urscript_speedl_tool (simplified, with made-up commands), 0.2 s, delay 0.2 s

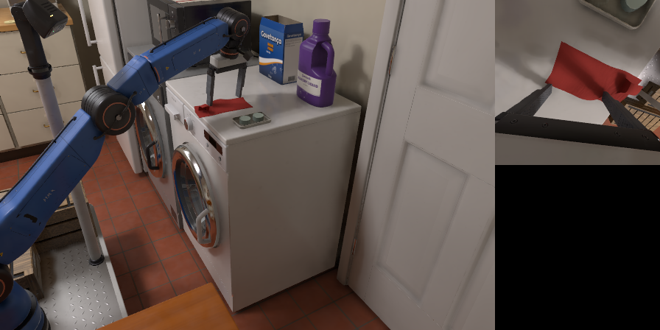R -86 546 1333, -14 99 10, -75 -4 -67, 126. Camera 664, 0 53 85, 100 0 0

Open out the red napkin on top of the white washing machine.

speedl(in_tool([0.018, 0.027, -0.141, 0.21, -0.11, 0.16]), a=5)
rq_move(4)
